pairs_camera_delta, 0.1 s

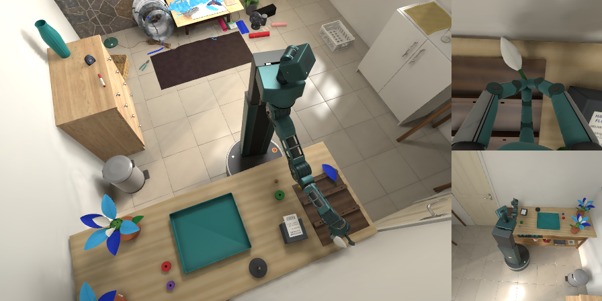R 584 452 1311, 9 59 80, -99 -5 15, 2, tips 0 -8 151, 7 4 152, -9 5 151. Base. Camera 1478, -1 -40 -92

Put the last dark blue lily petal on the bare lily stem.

position x=-1 y=-10 z=-22 grip=+1 thumb thumb_x=+0 thumb_y=+0 thumb_z=+1 index index_x=-2 index_y=-1 index_z=-1 middle middle_x=-3 middle_y=+1 middle_z=+1 | base forward=+0 left=+0 turn_left=+0.0
